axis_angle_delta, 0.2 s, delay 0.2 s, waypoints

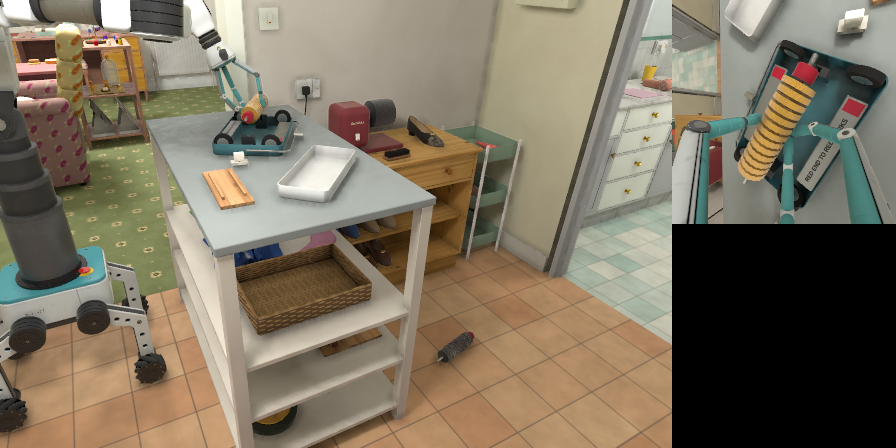R 639 -140 872, 39 -23 -89, -74 50 -46, 34, tips 0 -42 198, 8 12 195, -7 12 195. Base. Camera 221 -1461 1245, 42 77 -49, 88 -47 2

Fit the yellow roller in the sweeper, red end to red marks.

position: 0.1 0.1 -1.2; rotation: -0.39 0.27 0.88 3.0; gripper: 2.0; thumb: 0.0 4.0 -1.0; index: 0.0 -2.5 -0.5; middle: 0.0 -2.6 -0.5
base: 0.0 0.0 0.1
